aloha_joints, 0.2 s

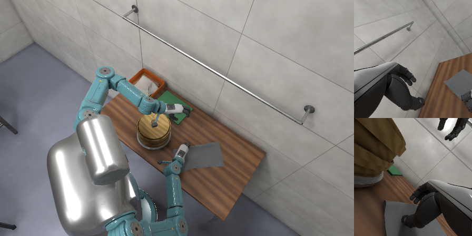R joints 40 12 -77 87 -16 -41 63, 476 93 28, 36 25 -90, 74 52 44, 44, tips 15 17 124, 21 76 125, 4 76 125. L joints 67 63 -70 135 24 -63 67, 490 190 262, 40 -10 -91, -89 21 -41, 46, tips 15 -17 124, 21 -77 125, 4 -77 125. Torso joints 365. Base. Camera 130 -354 1372, 26 43 -87, 90 -43 6
[1.177, 1.095, -1.226, 2.351, 0.416, -1.107, 1.173, 0.47, 0.015, -0.017, 0.124, 0.021, -0.077, 0.125, 0.004, -0.077, 0.125, 0.703, 0.207, -1.346, 1.510, -0.271, -0.712, 1.097, 0.46, 0.015, 0.017, 0.124, 0.021, 0.076, 0.125, 0.004, 0.076, 0.125, 0.365, 0.000, 0.000, 0.000]

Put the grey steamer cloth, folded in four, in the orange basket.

[1.178, 1.094, -1.226, 2.350, 0.417, -1.107, 1.173, 0.48, 0.015, -0.017, 0.125, 0.021, -0.078, 0.126, 0.004, -0.078, 0.125, 0.700, 0.207, -1.345, 1.506, -0.276, -0.708, 1.100, 0.51, 0.015, 0.013, 0.124, 0.021, 0.076, 0.125, 0.004, 0.077, 0.125, 0.365, -0.006, -0.001, 0.000]
